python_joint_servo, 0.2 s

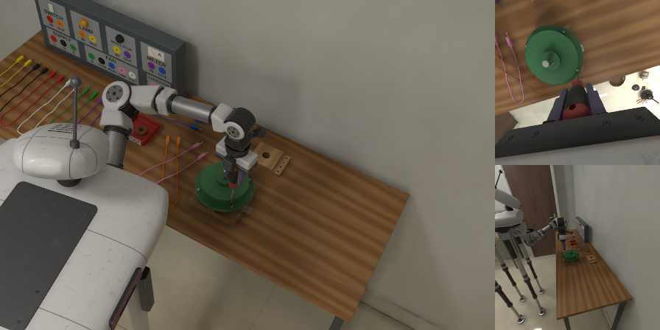R joints -21 108 68 114 64 101 96, 537 -262 220, 0 0 -100, -28 -96 0, 33. Torso joints 553. Base. Camera -461 -525 1569, 61 14 -78, 32 -94 8
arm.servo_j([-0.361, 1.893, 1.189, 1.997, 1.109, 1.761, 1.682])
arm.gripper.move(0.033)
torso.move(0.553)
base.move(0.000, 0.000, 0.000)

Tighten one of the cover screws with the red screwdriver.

arm.servo_j([-0.397, 1.973, 1.229, 2.000, 1.057, 1.686, 1.186])
arm.gripper.move(0.001)
